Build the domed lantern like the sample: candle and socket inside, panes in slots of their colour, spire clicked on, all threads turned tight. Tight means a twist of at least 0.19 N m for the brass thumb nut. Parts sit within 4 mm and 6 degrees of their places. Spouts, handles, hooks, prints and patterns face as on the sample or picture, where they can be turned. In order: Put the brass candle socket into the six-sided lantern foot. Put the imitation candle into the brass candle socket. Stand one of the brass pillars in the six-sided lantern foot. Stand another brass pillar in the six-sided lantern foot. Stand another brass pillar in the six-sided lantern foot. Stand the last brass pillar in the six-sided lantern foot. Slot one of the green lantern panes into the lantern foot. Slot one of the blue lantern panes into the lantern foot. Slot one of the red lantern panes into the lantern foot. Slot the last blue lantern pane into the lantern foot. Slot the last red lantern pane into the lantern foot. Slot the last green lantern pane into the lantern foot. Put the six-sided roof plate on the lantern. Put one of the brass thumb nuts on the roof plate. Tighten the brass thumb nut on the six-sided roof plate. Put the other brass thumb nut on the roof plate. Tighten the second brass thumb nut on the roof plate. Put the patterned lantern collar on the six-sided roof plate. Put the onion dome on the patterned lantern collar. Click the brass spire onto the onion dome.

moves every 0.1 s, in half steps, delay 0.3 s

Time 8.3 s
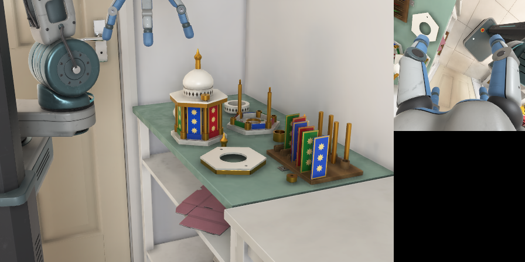C519 R473542555500600500401500489160t500407658i593500658m500593658r407500658e427486503

R502500498 B509501523
hold
R502500496 B502500496
B504500487
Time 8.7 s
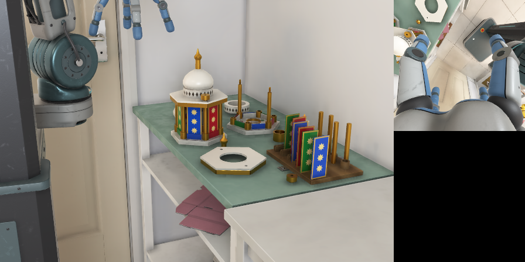C519 R462542573500600500403500474160t500407658i593500658m500593658r407500658e424486516

B507500480
B509500474
B511500467
R502500500 B514500461
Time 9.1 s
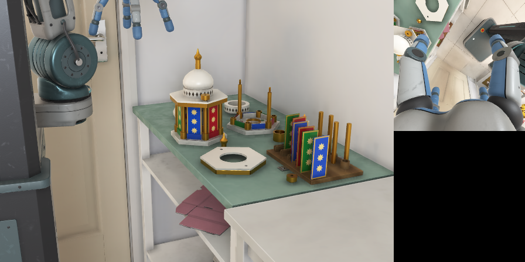C519 R463542573500600500403500476160t500407658i593500658m500593658r407500658e423486518

B516500455
B518500449
B520499443
B522499438
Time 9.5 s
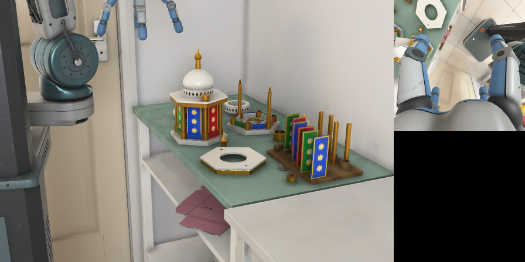C519 R469542571500600500401500486160t500407658i593500658m500593658r407500658e424486520

R500500500 B523499434
B525499430
B527498426
B528498422
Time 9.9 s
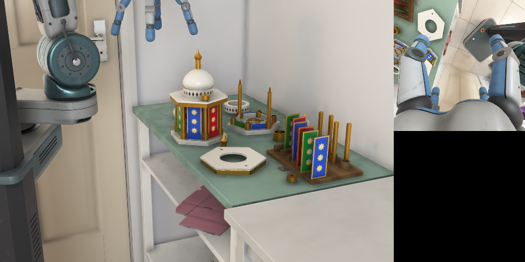C519 R478542565500600500400500504160t500407658i593500658m500593658r407500658e424486523

B528498421
B528498420
B529498418
B530498417
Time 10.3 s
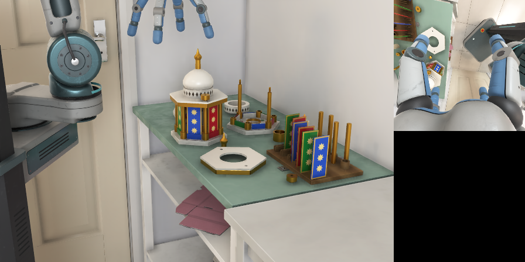C519 R488542556500600500404500527160t500407658i593500658m500593658r407500658e426486527

B530497417
B529497417
B528497420
B528498424
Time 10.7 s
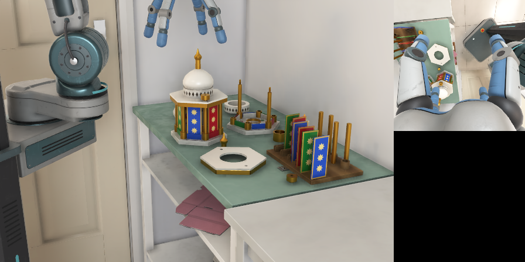C519 R496542544500600500413500550160t500407658i593500658m500593658r407500658e429486532

B527498427
B526498429
B525498431
B523498436
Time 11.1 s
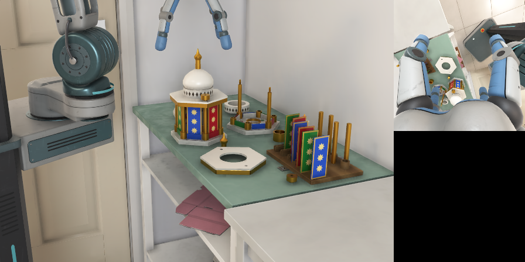C519 R500542530500600500428500570160t500407658i593500658m500593658r407500658e432486535

B521498441
B520498447
B518499453
B515499459
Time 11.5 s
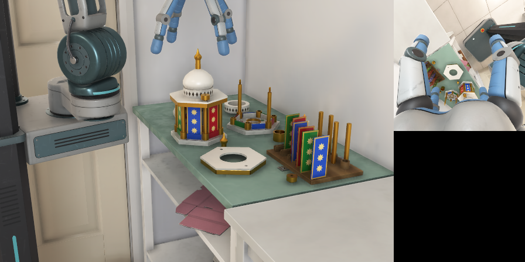C519 R502542518500600500445500583160t500407658i593500658m500593658r407500658e436486537

B513499464
B511499469
R502500502 B508499477
B505499484
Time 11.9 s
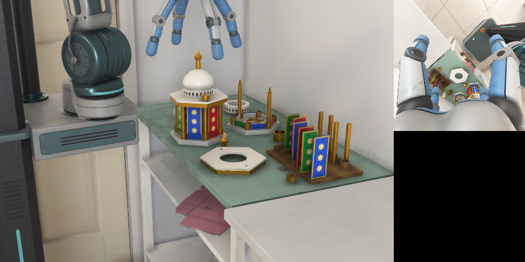C519 R501542510500600500457500590160t500407658i593500658m500593658r407500658e439486538

B503499490
hold
hold
hold
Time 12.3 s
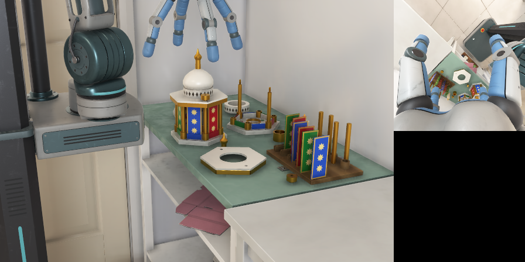C519 R501542506500600500463500593160t500407658i593500658m500593658r407500658e441486538

B500500500
Re489500493
Re479500488
Re479500488
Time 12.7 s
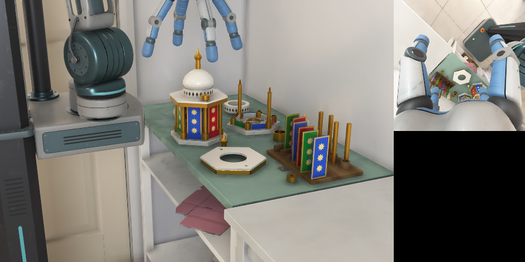C519 R501542506500600500463500593160t500407658i593500658m500593658r407500658e441486538

Re481500490
hold
R500496498t500508500i492500500m500492500r508500500e483496485
R500488496t500512500i488500500m500488500r512500500e479494468
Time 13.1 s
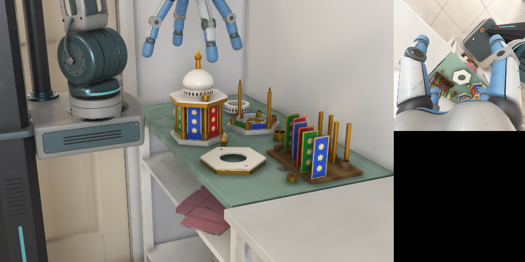C519 R501542506500600500463500593160t500407658i593500658m500593658r407500658e438486536

R500484504t500511500i489500500m500489500r511500500e484496471
R504492520t500511499i490500499m500490499r510500499e493500487
R517506536t500511500i489500500m500489500r511500500e502500500
R526524550500502500500t500511500i489500500m500489500r511500500e509502509
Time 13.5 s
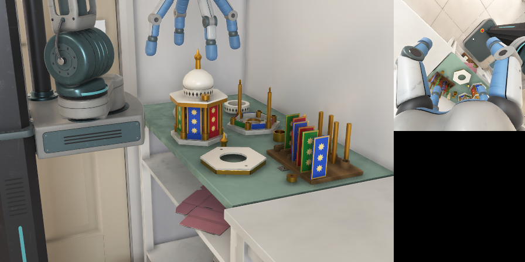C519 R501541505500600500463500593149t500416658i585500658m500585658r415500658e434485532

R533536563500508500500t500512500i489500500m500489500r511500500e515504511
R540544577500514500500t500511500i489500500m500489500r511500500
R547548584500520500500t500511500i489500500m500489500r511500500
R553548583500524500500t500512500i489500500m500489500r511500500
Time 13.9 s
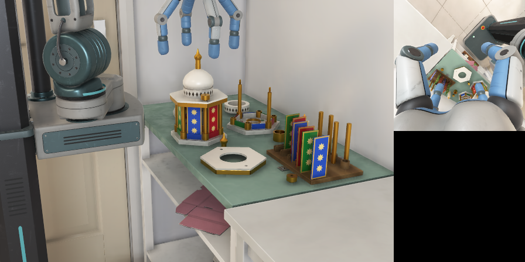C519 R504544514500600500465500594124t500429658i573500658m500573658r427500658e434485531

R558546581500526500500t500512500i489500500m500489500r511500500
R559542583500528500500t500512500i489500500m500489500r511500500
R557534587502528498500t500512500i488500500m500488500r512500500
R555530591502528498500t500512500i488500500m500488500r512500500
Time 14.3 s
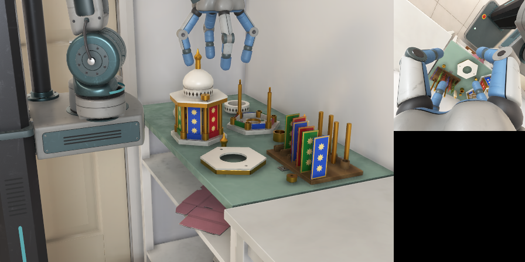C519 R515554531500600499480501598097t500444658i560500658m500560658r440500658e441486532

R553526593502528500500t500513500i488500500m500488500r512500500
R552524595500528500500t500506500i487500500m500487500r513500500
R553522595500528498500t500506500i489500500m500489500r511500500
R550522596500528498500t500506498i491500497m500491497r509500497
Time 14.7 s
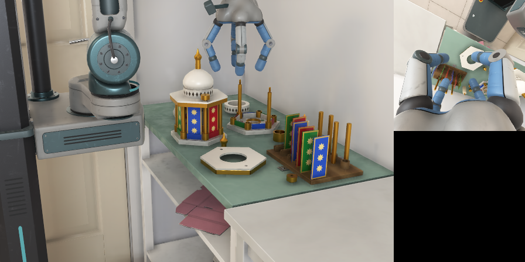C519 R527561550500600500500500600069t500458658i547500658m500547658r453500658e455485534

R550520596502528498500t500502500i498500500m500498500r502500500
R548520596502528500500i499500500m500499500r501500500
R548522596502528500500i500500501m500500501r500500501
R548526596500528498500
